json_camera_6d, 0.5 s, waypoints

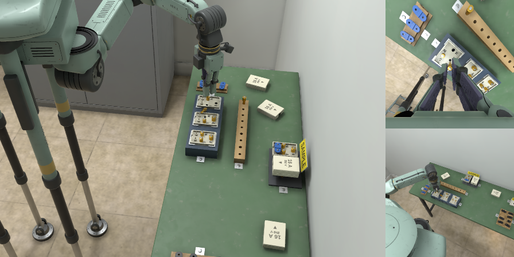R 48 -127 1404, 0 72 70, 53 59 -60, 9. Base. Camera 993, 1 -72 -70
{"arm": {"position": [0.048, -0.127, 1.404], "rotation": [0.845, -0.369, 0.386, 0.534, 0.591, -0.604], "gripper": 0.009}, "base": [0.000, 0.000, 0.000]}

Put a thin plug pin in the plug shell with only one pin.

{"arm": {"position": [0.048, -0.108, 1.422], "rotation": [0.845, -0.369, 0.386, 0.534, 0.591, -0.604], "gripper": 0.007}, "base": [0.000, 0.000, 0.000]}
